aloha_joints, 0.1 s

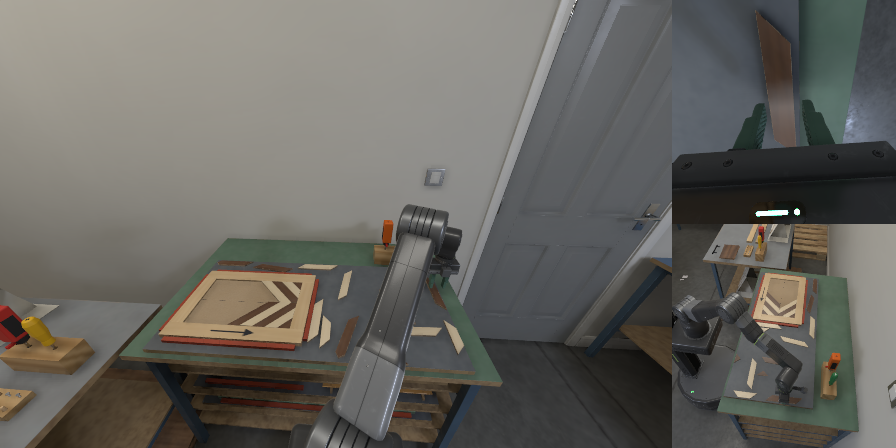R joints 26 64 47 0 69 -28, 649 -356 862, 0 0 -100, 3 -100 0, 39. Torso joints 448. Base. Camera -77 5 1517, 88 6 -47, 7 -100 0
[0.448, 1.115, 0.820, 0.000, 1.203, -0.482, 0.36, 0.448, 0.000, 0.000, 0.000]

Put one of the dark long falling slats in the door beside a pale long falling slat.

[0.446, 1.135, 0.825, 0.000, 1.178, -0.479, 0.36, 0.448, 0.000, 0.000, 0.000]
